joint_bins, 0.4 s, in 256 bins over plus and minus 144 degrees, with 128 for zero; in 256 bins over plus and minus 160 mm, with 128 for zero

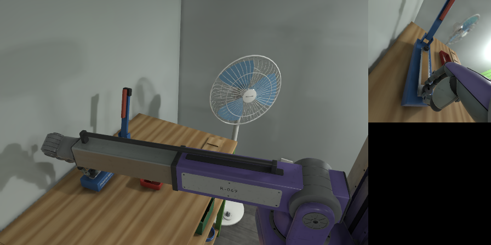R joints 14 86 306 -33 -102 116, 770 -281 81, 1 0 -100, -67 -74 0, 17, tips 14 31 121, 24 64 122, 6 63 122, -8 28 65, -17 31 57. Torso joints 646. Base. Camera 385 493 860, 3 -83 -56, -100 -6 4

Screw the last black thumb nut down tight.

128 128 127 128 129 127 10 126 113 134 130 137 131 128 135 131 128 128 128 128 128 128 128 128 128 128
